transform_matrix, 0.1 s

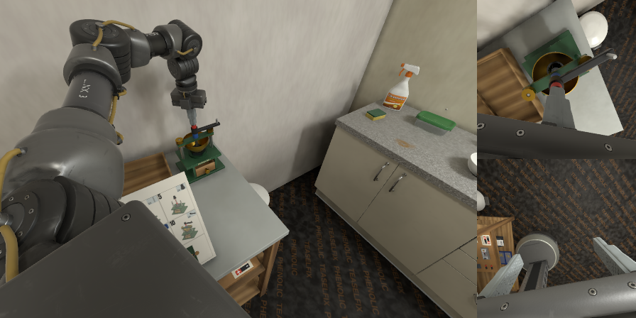R 513 -370 1166, 0 0 -100, 0 -100 0, 110. L 502 637 1066, 1 1 -100, 54 -84 0, 0. Base. Head 42 44. Camera 107 51 1527, 54 48 -69, 67 -74 0
right matrix: 1.000 0.000 0.002 0.513 0.000 -1.000 0.003 -0.370 0.002 -0.003 -1.000 1.166; gripper: 0.110
left matrix: 0.844 0.536 0.011 0.502 0.536 -0.844 0.012 0.637 0.016 -0.004 -1.000 1.066; gripper: 0.000
base: 0.000 0.000 0.000
head: 0.733 0.768

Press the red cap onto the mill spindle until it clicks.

right matrix: 1.000 0.000 -0.001 0.516 0.000 -1.000 0.000 -0.367 -0.001 0.000 -1.000 1.166
left matrix: 0.845 0.535 -0.001 0.503 0.535 -0.845 0.002 0.639 0.000 -0.002 -1.000 1.050
